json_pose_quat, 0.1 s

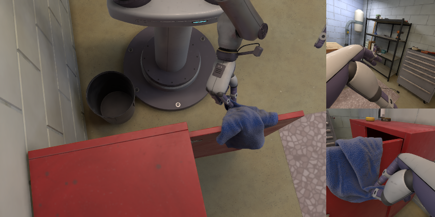R 439 152 795, 45 34 -83, 73 -67 12, 0, tips 20 35 137, 22 52 137, 5 32 79, -11 28 70. L 384 382 1093, 80 -5 -60, -29 -91 -31, 106, tips 17 12 136, 28 -115 137, 6 -116 138, -18 -116 134. Camera 706 -72 1818, -24 1 -97, 3 100 0
{"right": {"position": [0.439, 0.152, 0.795], "rotation": [0.062, -0.868, -0.401, -0.285], "gripper": 0.000, "thumb": [0.020, 0.035, 0.137], "index": [0.022, 0.052, 0.137], "middle": [0.005, 0.032, 0.079], "ring": [-0.011, 0.028, 0.070]}, "left": {"position": [0.384, 0.382, 1.093], "rotation": [0.075, -0.872, 0.203, -0.440], "gripper": 0.106, "thumb": [0.017, 0.012, 0.136], "index": [0.028, -0.115, 0.137], "middle": [0.006, -0.116, 0.138], "ring": [-0.018, -0.116, 0.134]}}

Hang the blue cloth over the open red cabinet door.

{"right": {"position": [0.434, 0.151, 0.793], "rotation": [0.062, -0.868, -0.402, -0.285], "thumb": [0.017, 0.027, 0.137], "index": [0.024, 0.071, 0.139], "middle": [0.005, 0.035, 0.094], "ring": [-0.011, 0.029, 0.080]}}
